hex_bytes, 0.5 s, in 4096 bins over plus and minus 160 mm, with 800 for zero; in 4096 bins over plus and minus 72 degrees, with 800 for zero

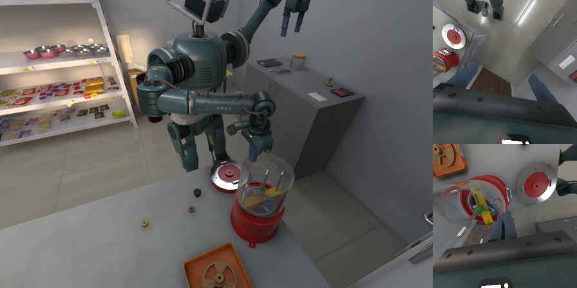R 133 491 488, 1 100 0, -40 0 92, 3. L 325 198 972, 0 100 0, 70 0 72, 110. Base. Camera 775, 1 66 75, 100 -1 0

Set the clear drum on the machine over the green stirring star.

7F37FD8848117F980AFFF800800800800800800000800800800
